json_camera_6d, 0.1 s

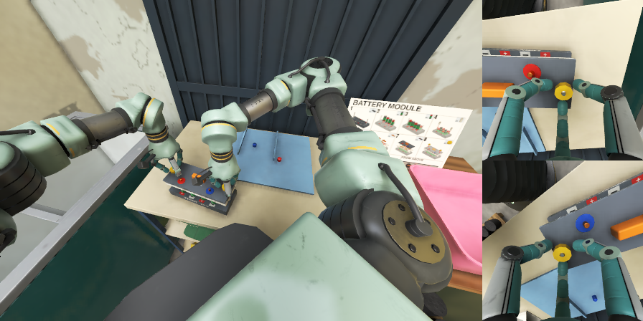R -51 88 546, 0 68 73, -25 -71 66, 38, tips 0 -27 146, 23 14 146, -23 14 147. L -250 30 599, 0 68 74, -98 13 -13, 38, tips 0 27 147, 23 -13 146, -23 -14 147. Base. Head -37 47. Camera 1394, 0 -68 -73
{"right": {"position": [-0.051, 0.088, 0.546], "rotation": [-0.967, 0.186, -0.172, -0.253, -0.708, 0.659], "gripper": 0.038, "thumb": [0.000, -0.027, 0.146], "index": [0.023, 0.014, 0.146], "middle": [-0.023, 0.014, 0.147]}, "left": {"position": [-0.250, 0.030, 0.599], "rotation": [0.184, 0.724, -0.665, -0.983, 0.133, -0.127], "gripper": 0.038, "thumb": [0.000, 0.027, 0.147], "index": [0.023, -0.013, 0.146], "middle": [-0.023, -0.014, 0.147]}, "base": [0.000, 0.000, 0.000], "head": [-0.649, 0.819]}

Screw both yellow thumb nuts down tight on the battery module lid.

{"right": {"position": [-0.051, 0.087, 0.545], "rotation": [-0.634, 0.567, -0.526, -0.773, -0.464, 0.432], "gripper": 0.038, "thumb": [0.000, -0.027, 0.146], "index": [0.022, 0.013, 0.147], "middle": [-0.023, 0.014, 0.147]}, "left": {"position": [-0.250, 0.030, 0.599], "rotation": [0.738, 0.498, -0.455, -0.675, 0.539, -0.504], "gripper": 0.038, "thumb": [0.000, 0.027, 0.147], "index": [0.022, -0.013, 0.146], "middle": [-0.023, -0.014, 0.147]}, "base": [0.000, 0.000, 0.000], "head": [-0.647, 0.818]}
